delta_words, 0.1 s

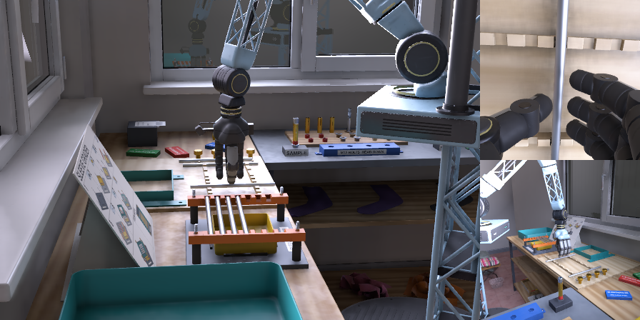R -24 563 1814, -1 100 7, -11 -7 99, 15, tips 0 -20 176, 30 18 178, 0 18 178, -30 19 178. Base. Camera 627, 0 28 96, 100 0 0

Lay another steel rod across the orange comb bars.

R right 4 down 6 near 2 tipaway 0 close 1t500500500i500500500m500500500r500499500
